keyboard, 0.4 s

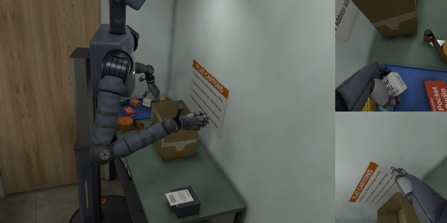R 169 769 1349, 2 3 100, 95 32 -3, 30, tips 56 104 74, 27 143 97, 4 154 102, -18 145 98, -40 125 83. L -49 1045 1944, -33 93 18, -81 -38 45, 58, tips 15 -10 124, 21 -83 125, 4 -83 125, -12 -81 122, -28 -80 109. Base. Camera 1153, 4 50 87, 100 -8 0

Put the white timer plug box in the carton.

L> d17 r47 s28 k5 q6 l1 x15
